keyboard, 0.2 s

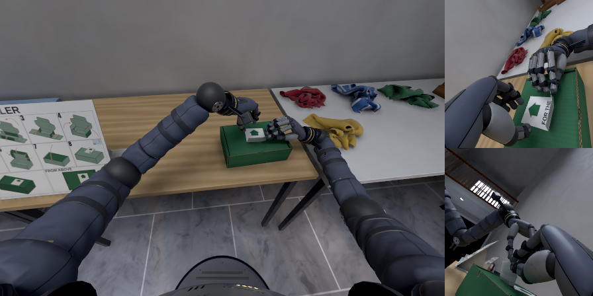R 173 408 419, -95 28 -11, -28 -96 3, 0, tips 15 40 124, 21 50 125, 5 49 125, -13 51 122, -28 53 110. L 95 377 444, 20 97 16, -72 25 -65, 34, tips 15 -22 124, 21 -71 125, 4 -71 125, -13 -71 122, -28 -74 109. Base. Head 0 49. Camera 1304, 0 75 66, 100 0 0

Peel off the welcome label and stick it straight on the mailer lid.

L> d5 r1 s6 k1 q8 l1 x1
